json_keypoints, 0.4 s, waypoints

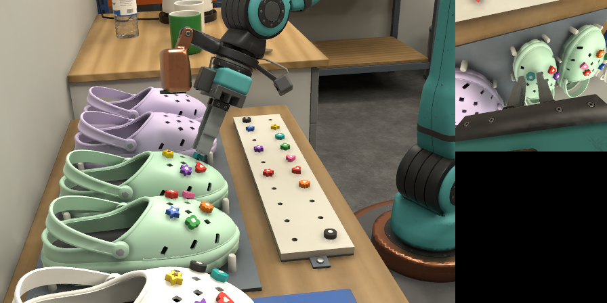R 484 452 88, 31 41 -86, -42 87 26, 22. Camera 264 1239 446, 20 -89 -41, -98 -21 -3
{"arm": {"points": [446.0, 403.1, 190.6, 492.5, 433.8, 82.3, 474.6, 470.5, 93.2]}}

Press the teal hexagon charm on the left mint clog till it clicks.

{"arm": {"points": [446.8, 403.9, 189.3, 490.0, 441.0, 82.8, 478.5, 464.6, 89.9]}}
